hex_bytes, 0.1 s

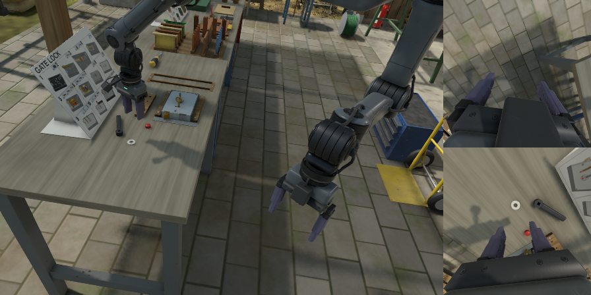R -251 638 918, 0 100 0, -83 0 56, 51. L 213 545 419, -12 98 -13, -73 0 68, 94. Base. Camera 761, 6 64 76, 100 -10 0

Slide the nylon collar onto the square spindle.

8787F38C57EB7F6835750800800800800800800000800800800
